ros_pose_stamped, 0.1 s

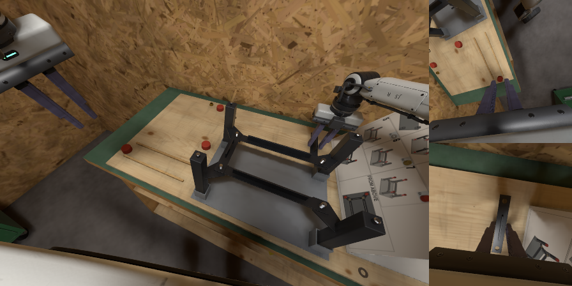R 616 -327 29, 0 -1 -100, -26 -97 1, 28. L 367 339 285, 23 7 -97, -86 47 -17, 22. Base. Head 9 49. Camera 147 12 506, 65 10 -75, 15 -99 0
right_pose: {position: {x: 0.6157, y: -0.3272, z: 0.0287}, orientation: {x: 0.991, y: -0.132, z: 0.001, w: 0.003}}
right_gripper: {position: 0.0285}
left_pose: {position: {x: 0.3672, y: 0.3389, z: 0.2851}, orientation: {x: -0.512, y: 0.850, z: -0.031, w: 0.116}}
left_gripper: {position: 0.0222}
base: {forward: 0.0000, left: 0.0000, turn_left: 0.000}
head: {pan: 0.155, tilt: 0.853}

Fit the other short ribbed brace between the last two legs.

right_pose: {position: {x: 0.6158, y: -0.3273, z: 0.0288}, orientation: {x: 0.991, y: -0.132, z: 0.002, w: 0.003}}
right_gripper: {position: 0.0005}
